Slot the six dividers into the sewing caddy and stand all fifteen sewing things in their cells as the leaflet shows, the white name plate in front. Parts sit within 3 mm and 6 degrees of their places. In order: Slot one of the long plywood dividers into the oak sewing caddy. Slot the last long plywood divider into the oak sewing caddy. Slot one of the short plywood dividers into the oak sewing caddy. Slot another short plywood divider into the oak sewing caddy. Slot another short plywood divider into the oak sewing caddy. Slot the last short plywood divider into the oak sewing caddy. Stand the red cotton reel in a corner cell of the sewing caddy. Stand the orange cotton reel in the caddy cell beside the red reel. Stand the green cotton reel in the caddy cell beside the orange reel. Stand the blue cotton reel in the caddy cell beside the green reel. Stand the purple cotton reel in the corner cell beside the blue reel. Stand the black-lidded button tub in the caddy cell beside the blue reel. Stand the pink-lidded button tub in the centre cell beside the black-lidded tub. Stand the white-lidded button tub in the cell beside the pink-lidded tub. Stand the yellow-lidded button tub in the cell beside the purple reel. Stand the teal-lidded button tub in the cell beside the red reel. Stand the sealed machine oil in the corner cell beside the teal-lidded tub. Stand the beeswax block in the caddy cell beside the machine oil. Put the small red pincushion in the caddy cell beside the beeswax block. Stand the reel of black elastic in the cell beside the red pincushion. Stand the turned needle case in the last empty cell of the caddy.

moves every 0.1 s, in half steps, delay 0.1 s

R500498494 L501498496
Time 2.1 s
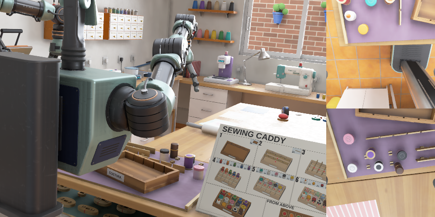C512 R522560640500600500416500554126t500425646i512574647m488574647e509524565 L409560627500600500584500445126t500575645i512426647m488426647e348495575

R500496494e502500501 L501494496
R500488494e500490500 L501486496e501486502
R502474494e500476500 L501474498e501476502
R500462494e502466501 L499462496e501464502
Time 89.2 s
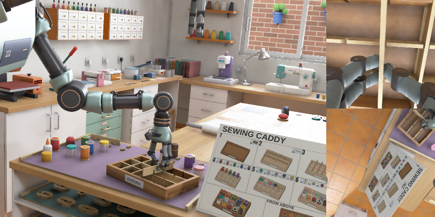C512 R526505538500600500498500600126t500425646i512574647m488574647e456470507 L508629599502600491425507566000t500509645i512493646m488494646e426570600

L498502499
L498502501503498495500
L497500503503500497500
L497502503502502499500
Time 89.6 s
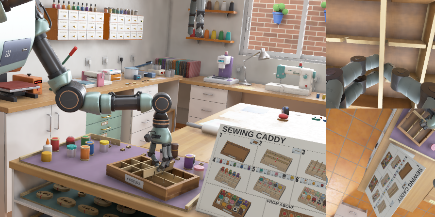C512 R526505538500600500498500600126t500425646i512574647m488574647e456470507 L508629599505600494424508565000t500509645i512493646m488494646e425571599

L495502505502502499500
L495502505502502499500
L495502505502502499500
L495500503
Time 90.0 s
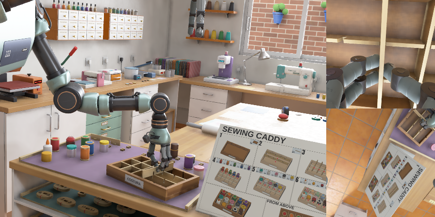C512 R526505538500600500498500600126t500425646i512574647m488574647e456470507 L507630599505600495425508566000t500509645i512493646m488493646e424572599

L496502501
L499504498502496501500
hold
L499500498
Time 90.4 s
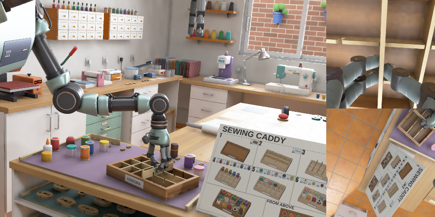C512 R526505538500600500498500600126t500425646i512574647m488574647e456470507 L507630599506600495425507566000t500509645i512493646m488493646e423572599

hold
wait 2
L498502499
L496508499
L498510499
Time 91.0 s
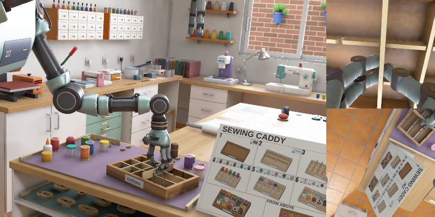C512 R526505538500600500498500600126t500425646i512574647m488574647e456470507 L507631599506600496424507565000t500509645i512493646m488493646e423572598

L498510499
L499510498
L498510499
L498510499
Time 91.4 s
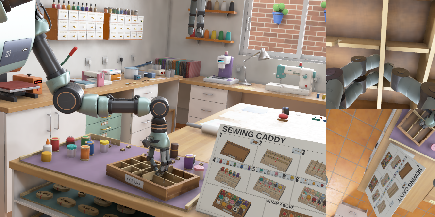C512 R526505538500600500498500600126t500425646i512574647m488574647e456470507 L507634599506600496424507565000t500509645i512493646m488493646e424572598

L496508499t500486493i500512495m500512494
Lt500496499i500504499m500504499
Lt500501500i500499500m500499500
Lt500502500i500498500m500498500
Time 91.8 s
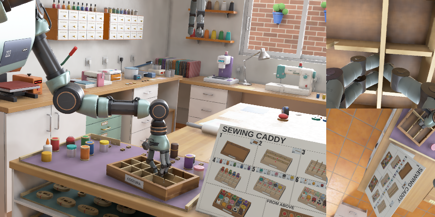C512 R526505538500600500498500600126t500425646i512574647m488574647e456470507 L507635599506600496424507565001t500510646i512493647m488492647e424572598

Lt500503499i500497499m500497499
L499500498t500504499i500495499m500495499
Lt500507500i500492500m500492500
Lt500505500i500494500m500494500
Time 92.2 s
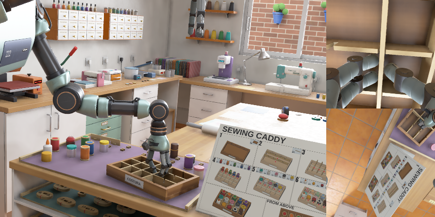C512 R526505538500600500498500600126t500425646i512574647m488574647e456470507 L507636599506600496424507565011t500515645i512487646m488487646e424572598

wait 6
L498496499
hold
hold
L498494499
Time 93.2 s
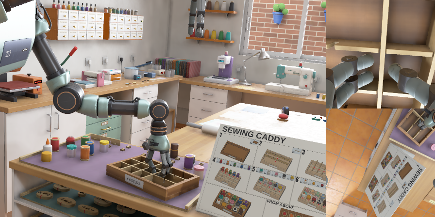C512 R526505538500600500498500600126t500425646i512574647m488574647e456470507 L507636599506600496424507565017t500518645i512484646m488484646e424572598

L498482499
L498468499
L492458506
L485454519
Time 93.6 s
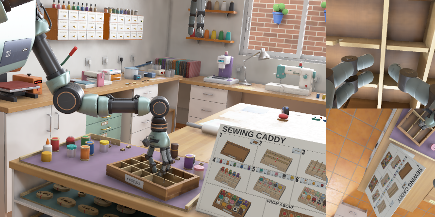C512 R526505538500600500498500600126t500425646i512574647m488574647e456470507 L507632599506600496424507565017t500518645i512484646m488484646e424572598

L469460548500494500500
L456470573500488500500
L447484591499478502500
L447494591499470502500
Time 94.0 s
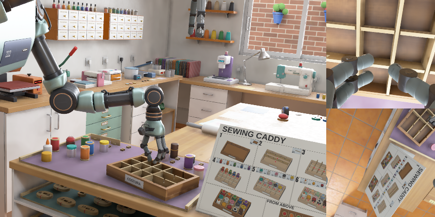C512 R526505538500600500498500600126t500425646i512574647m488574647e456470507 L499624613506600496419507559017t500518645i512484646m488484646e416574610

L451498584499462502500
L458500572499460502500
L460500564499460502500
L460502564501462502500
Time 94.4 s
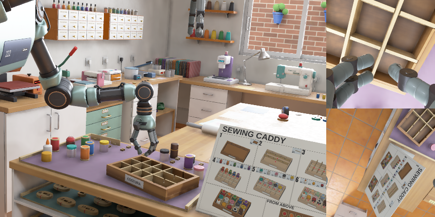C512 R526505538500600500498500600126t500425646i512574647m488574647e456470507 L491625628506600497407506537017t500518645i512484646m488484646e409573621

L460502564501462502500
L460500566500460500500
L460500566500460500500
L460500566500460500500
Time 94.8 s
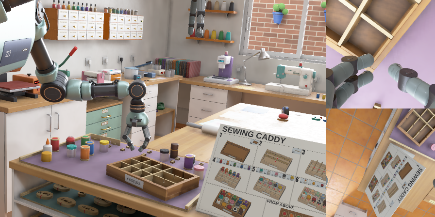C512 R526505538500600500498500600126t500425646i512574647m488574647e456470507 L483625641505600499401505510017t500518645i512484646m488484646e401569634

L460502566502462501500
L460502566502460501500
L460500566500460500500
L460500566500460500500
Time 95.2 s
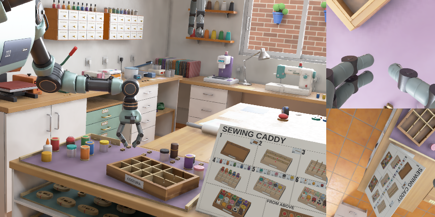C512 R526505538500600500498500600126t500425646i512574647m488574647e456470507 L474626657505600501402505479017t500518645i512484646m488484646e392560648

L459500568500460500500
L458502565500462500500
L460500566502462499500
L460500564502460499500
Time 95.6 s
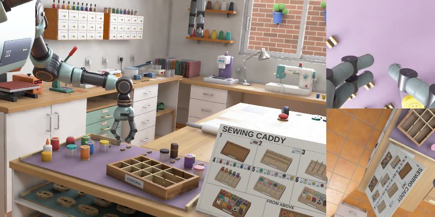C512 R526505538500600500498500600126t500425646i512574647m488574647e456470506 L467627669504600502410505456017t500518645i512484646m488484646e388553655

L460500566502460499500
L458500565501460498500
L458500565501460498500
L457500567501460498500
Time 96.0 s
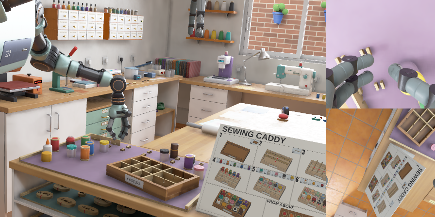C512 R526505538500600500498500600126t500425646i512574647m488574647e456470506 L458628685504600505429506430017t500518645i512484646m488484646e383542663

L456500573502462499500
L452502580502464499500
L449504584501470498500
L449508582501478498500
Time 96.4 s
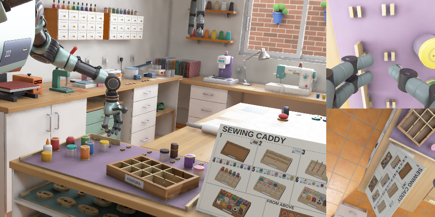C512 R526505538500600500498500600126t500425646i512574647m488574647e456470506 L451629699504600506447507415017t500518645i512484646m488484646e382537665

L460510566502488501500
L469514546502494501500
L484512523
L491510510
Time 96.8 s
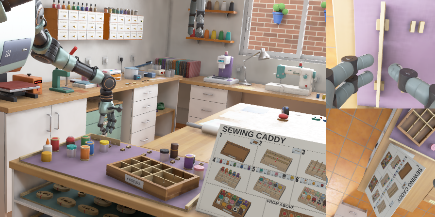C512 R526505538500600500498500600126t500425646i512574647m488574647e456470506 L443632712503600507455507411017t500518645i512484646m488484646e384538665

L496504501
hold
hold
hold
hold
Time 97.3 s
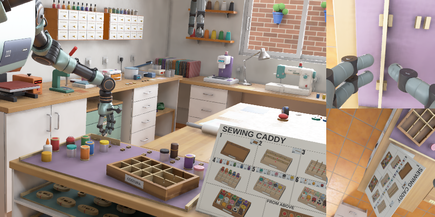C512 R526505538500600500498500600126t500425646i512574647m488574647e456470506 L443633713503600507455508411017t500518645i512484646m488484646e384539665

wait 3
L497506497
L497518495
L499524496
L499522496t500497500i500503500m500503500
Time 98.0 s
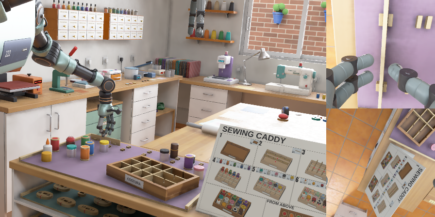C512 R526505538500600500498500600126t500425646i512574647m488574647e456470506 L443635713503600507455508411017t500518645i512484646m488484646e385541664

L499514498t500496500i500504500m500504500
L497508497t500496500i500504500m500504500
L497504497t500496500i500504500m500504500
Lt500496500i500504500m500504500
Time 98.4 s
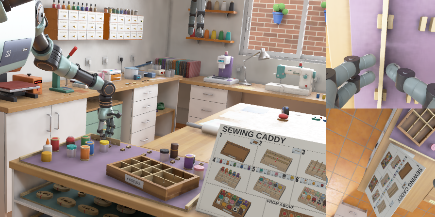C512 R526505538500600500498500600126t500425646i512574647m488574647e456470506 L443639713503600507455508411011t500515645i512487646m488487646e387544661

Lt500496500i500504500m500504500
Lt500496500i500504500m500504500
L499496498t500496500i500505500m500505500
Lt500499500i500501500m500501500
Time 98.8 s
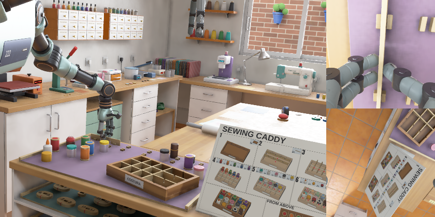C512 R526505538500600500498500600126t500425646i512574647m488574647e456470506 L443639712503600507455508411003t500511645i512491647m488491647e387545661

L499494498t500492496i500506497m500506497
L497486497t500484492i500511494m500511494
L497474497t500480488i500515492m500515492
L502462494
L507454489t500481490i500515493m500515493
